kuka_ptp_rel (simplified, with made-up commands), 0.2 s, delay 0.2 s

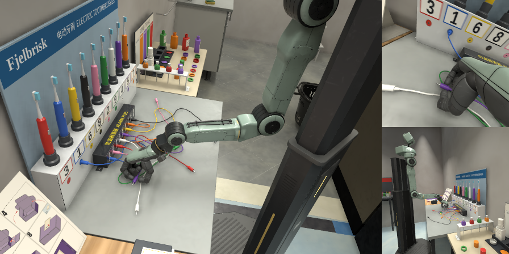R joints -58 -4 90 -5 -47 32, 322 422 -1, -15 22 -97, 84 54 0, 8, tips 23 34 128, 24 70 130, 8 52 90, -13 49 80. Torso joints 773. Base. Camera -314 815 844, 55 -58 -60, -66 -75 11

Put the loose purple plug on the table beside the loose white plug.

GRIP(4.9)
SET_index({index_x 0.1, index_y -3.2, index_z 0.1})
